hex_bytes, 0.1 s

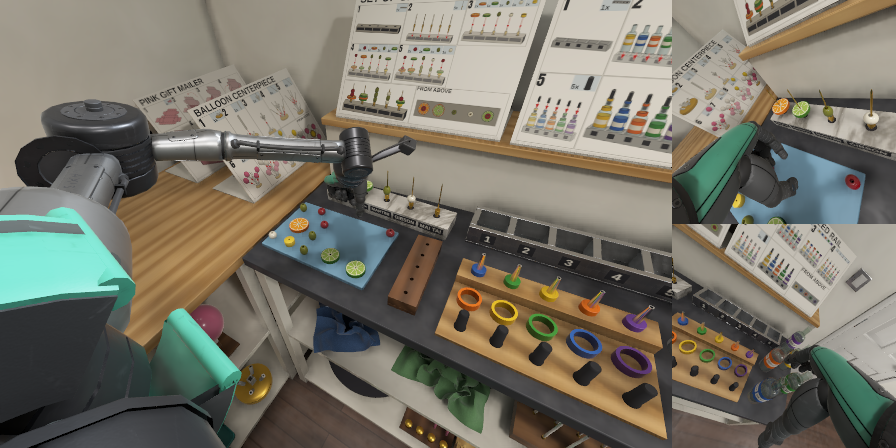R 384 234 88, 0 100 0, 65 0 76, 96, tips 15 -12 123, 21 106 124, 4 106 125, -13 107 122, -28 104 102. L 10 419 539, 7 100 3, 30 0 -96, 17, tips 15 -24 124, 15 -69 125, 7 -44 74, -10 -40 66, -21 -39 59. Base. Head 41 35. Camera 515, -6 66 75, 100 9 0

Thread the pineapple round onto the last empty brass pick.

8008008008008008000008008008008008008008008008008008008008008008006E97E4817800800800D1F800800800800800800800800800800800800800800800800800800800800
